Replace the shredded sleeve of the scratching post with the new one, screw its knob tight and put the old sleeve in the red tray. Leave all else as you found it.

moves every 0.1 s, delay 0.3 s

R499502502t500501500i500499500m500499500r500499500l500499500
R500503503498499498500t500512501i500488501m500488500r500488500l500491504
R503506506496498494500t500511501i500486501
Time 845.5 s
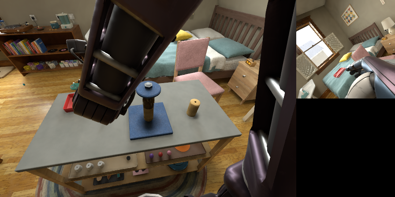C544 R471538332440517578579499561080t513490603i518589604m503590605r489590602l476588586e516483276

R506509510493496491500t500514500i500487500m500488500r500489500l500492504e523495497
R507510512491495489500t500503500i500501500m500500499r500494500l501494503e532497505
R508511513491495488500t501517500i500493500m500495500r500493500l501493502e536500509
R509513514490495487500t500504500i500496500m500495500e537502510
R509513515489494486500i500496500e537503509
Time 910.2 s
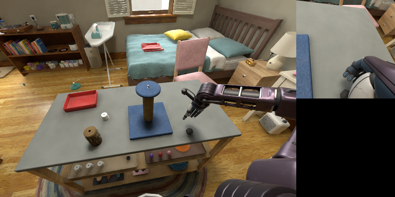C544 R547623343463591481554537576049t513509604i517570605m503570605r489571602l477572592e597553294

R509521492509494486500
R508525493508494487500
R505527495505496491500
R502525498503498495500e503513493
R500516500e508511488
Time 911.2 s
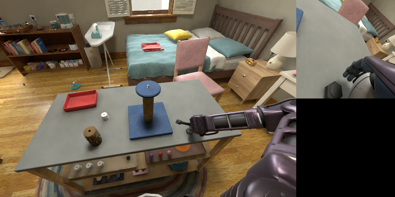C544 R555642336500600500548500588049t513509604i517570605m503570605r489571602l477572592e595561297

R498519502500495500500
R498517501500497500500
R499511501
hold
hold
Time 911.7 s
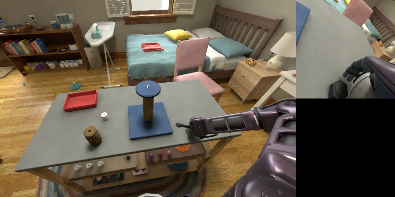C544 R555647337500600500542500591049t513509604i517570605m503570605r489571602l477572592e593563298

hold
R499501501
hold
R499501501
hold
R499501501
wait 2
Rt500507500i500494500m500494500r500494500l500494500
Rt500513500i500488500m500488500r500488500l500488500
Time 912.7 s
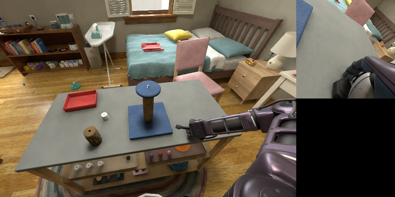C544 R555649336500600500541500591049t513509604i517570605m503570605r489571602l477572592e593564299

Rt500505500i500494500m500494500r500494500l500494500
Rt500505500i500498500m500499500r500495500l500496500
Rt500510498i500497499m500500499r500497500l500497500
Rt501515497i500493499m500497499
hold
Ri500491499m500495499r500498500l500498500
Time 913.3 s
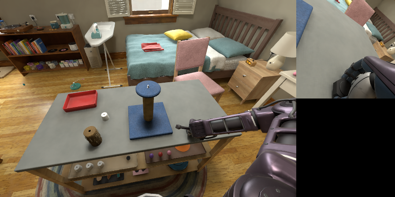C544 R555649336500600500541500591033t513517604i517563605m503563605r489561602l477563592e593564299

Rm500494499r500498500
Rt501512497
Rl500499500
R499499501
R499490501
R499479501
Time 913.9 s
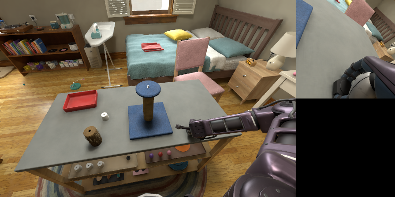C544 R555649336500600500541500591030t513519604i518562605m503562605r489557602l477559592e593564299

R494467502499497500500
R489457505499493500500
R484454507500490500500
R481455508500488500500
R479455509500486499500
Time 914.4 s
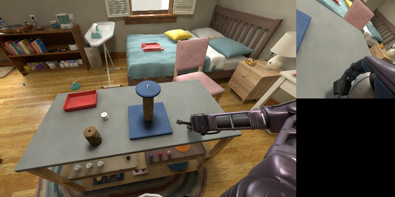C544 R553634337500600500536500593030t513519604i518562605m503562605r489557602l477558592e597559293

R477455510500485499500
R476455510500485500500
R475455511500484500500
R475458511499483500500
R474459511499483500500
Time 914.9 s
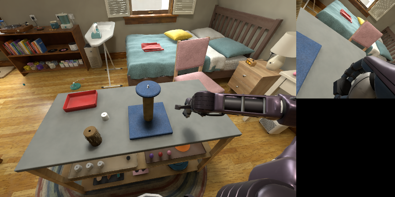C544 R543611341500600500514499599030t513519604i518562605m503562605r489557602l477558592e598556292

R473462511500482500500
R472465511500482500500
R472469512500482500500
R472473512500482501500
R472477512500482501500e493486505
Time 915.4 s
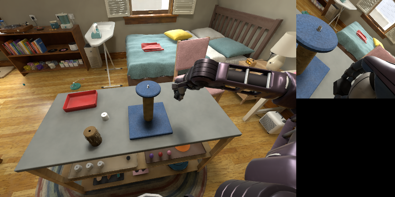C544 R528586346501600500478500598030t513519604i518562605m503562605r489557602l477558592e593548299

R472481511500482500500
R472486511500482500500
R472490512500483500500
R472495512500483500500
R472499512500482500500
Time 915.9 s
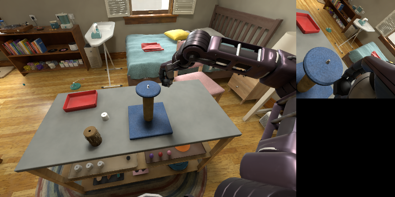C544 R515575351500600500450500586030t513519604i518562605m503562605r489557602l477558592e586542306

R473506511500482500500
R475513511500484501500
R483518508500489501500
R492520504501495500500
R497513502
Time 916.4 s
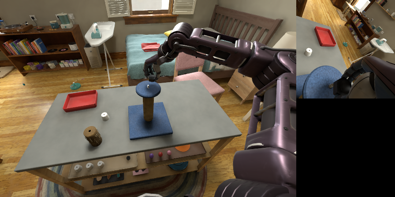C544 R501574357501600500424501565030t513519604i518562605m503562605r489557602l477558592e576541314

R498505502500500500500
hold
hold
hold
R499501501
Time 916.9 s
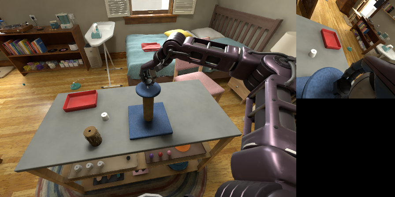C544 R497580358500600500420500560030t513519604i518562605m503562605r489557602l477558592e573544316

R499503501
R499506501
R499508502
R499508502
R499507502500504500500
R499504502500511500500
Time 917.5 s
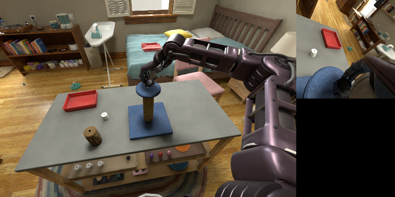C544 R497581358500600500420500560030t513519604i518562605m503562605r489557602l477558592e573544316

R499502501500516500500
R499502502500517500500e507491494
R499502502500517500500
R498502502499517499500
R498502502499517500500
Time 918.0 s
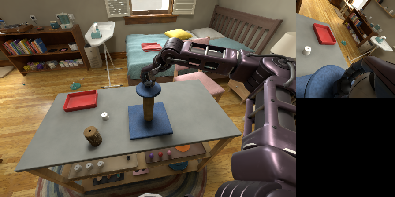C544 R498583358500600500433499575030t513519604i518562605m503562605r489557602l477558592e573544316

R499501502500518500500
R499501501500518499500e500491498
R498502502500517499500e500485497
R498502502500517500500e498483497
R499501501499517500500e497482497
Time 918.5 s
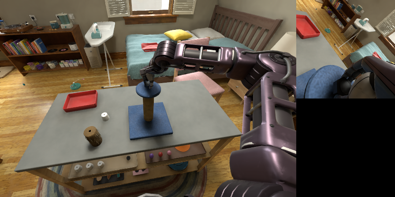C544 R498583358500600500458499591030t513519604i518562605m503562605r489557602l477558592e571542317

R499501502499513500500
R499502502500507500500t502512498i499491498
hold
hold
Rt501510498i500493499m500497499
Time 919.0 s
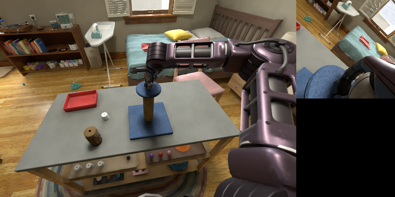C544 R498583358499600501485499599030t513519604i518562605m503562605r489557602l477558592e565536319

R498502501499500499500t500503500i500498500m500499500e507491494
Rt500499500i500501500m500501500r500501500l500501500e506490494
Rt500497500i500503500m500503500r500504500l500504500
Rt500495500i500505500m500505500r500506500l500506500
Rt499490500i500508500m500509500r500512500l500511500
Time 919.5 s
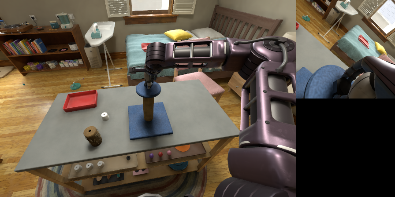C544 R497583358500600500486500599031t514518604i518562606m503563605r489557602l477558592e565535319

Rt499492500i500506500m500505500r500510500
Ri500503500
Rl500503500
hold
R498501503
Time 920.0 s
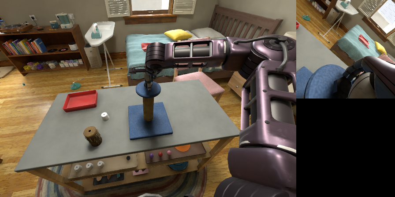C544 R497583358500600500486500599049t513509604i518571606m503571605r489569602l477570592e564534318

R498501506e508493494
R496501509e505491495
R488501511e497492499
R481502514e491494502
R484502520
R492501525t501505500
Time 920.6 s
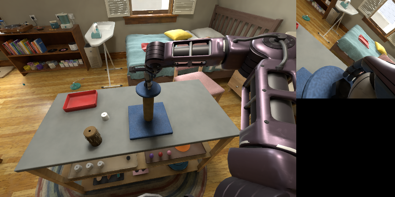C544 R497583359500600500486500599050t513508604i518571606m503570605r489571602l477572592e563533319

R505502524t500507500
R516502518t497509500
R523502507t493507500
R524503496t490502500
R516503484t489495501
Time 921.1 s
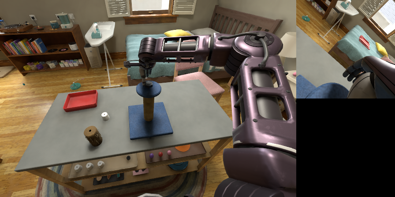C544 R493583369500600500486500599053t519505604i518571606m503570605r489571602l477572592e557533322

R505503477t493490501
R490502479t497489500
R480502486t501490500
R476502498t504493500
R477502508t507496500
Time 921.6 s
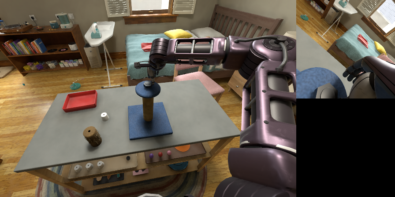C544 R500584363500600500486500599044t507514604i518571606m503570605r489571602l477572592e564534318

R484502518t508501501
R494501524t507505501e499495499
R507501523t503508501e510496495
R517502518t499511500e520498492
R523502506t494510500
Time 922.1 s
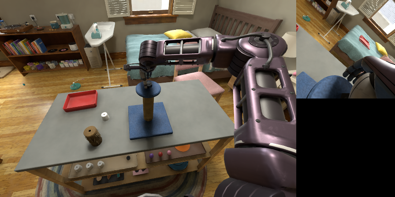C544 R492584364500600500485500599058t511500604i518571606m503570605r489571602l477572592e557534322

R524503495t492505500
R517504484t489497500
R505504477t487489501
R489503478t491484501
R478502486t496485500
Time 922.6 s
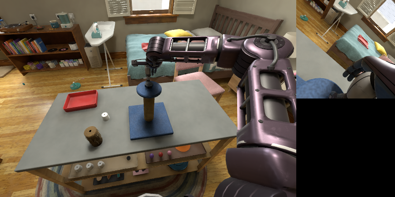C544 R500584368500600500486500599035t519523603i518571606m503570605r489571602l477572592e565534318

R474502499t501489500
R477502510t506494500
R486502519t508500501
R496502525t507504501
R509502523t503507501
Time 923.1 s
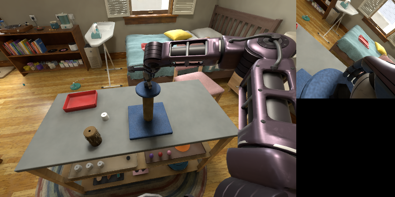C544 R495584362500600500485500599055t503503603i518571606m503570605r489571602l477572592e561533320

R519503516t498509500
R523503504t493511500
R524503494t490507500
R517504483t487497501e529495485
R505504476t486487502e521494488
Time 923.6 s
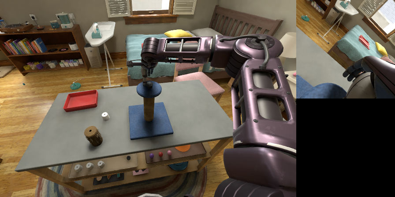C544 R495584370500600500486500599054t525504604i518571606m503570605r489571602l477572592e559535321

R489505477t487480502e508494494
R477503486t495481500
R473502500t500487499
R477502513t504493500
R489502521t507499501
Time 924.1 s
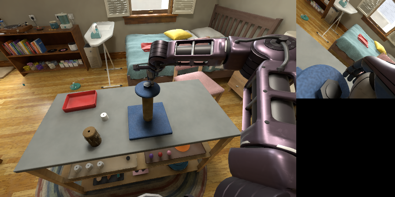C544 R499584362500600500486500599044t506514604i518571606m503570605r489571602l477572592e563534318

R500501524t507505501
R511502522t503509501
R519503516t497511500
R524503503t492511500
R525504492t487508500
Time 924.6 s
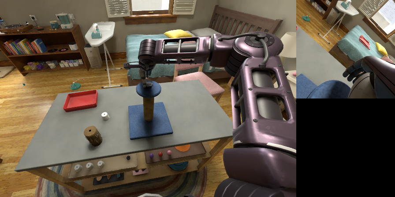C544 R492584367500600500486500599061t515497604i518571606m503570605r489571602l477572592e557534322

R516505482t484498500
R503505476t484487501
R487504479t491482501
R476502488t497485501
R475502502t502489501e490491502
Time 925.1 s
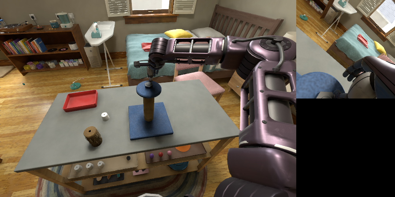C544 R501584366500600500487500599033t514524602i518571606m503570605r489571602l477572592e564535318

R479502511t507495501e492491501
R488502502t509501501e502492497
R498502490t509506501e512490492
R511501488t506507501e522488487
R518500492t503506501e527491485
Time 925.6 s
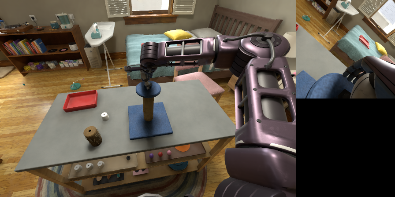C544 R492585363500600500485500599059t504498603i518571606m503570605r489571602l477572592e558533321

R512501497t501504500e520495489
hold
R498502502
hold
R499501501500497500500
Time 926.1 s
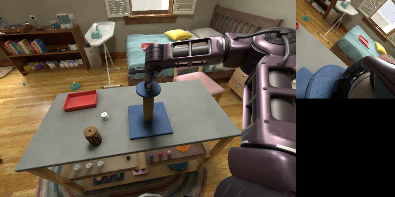C544 R497584358500600500486500599051t513507605i518571606m503570605r489571602l477572592e563530318

R499501501500485500500
R499501502500472500500
R499501502500466500500
R498501502500464500500
R498501502499464500500
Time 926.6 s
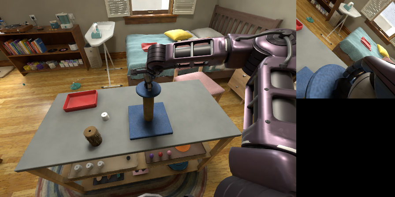C544 R497585358500600500476500597050t513508604i518571606m503570605r489571602l477572592e565531317

R498501502500467500500
R499501503500480500500
R499501502500492500500
hold
hold
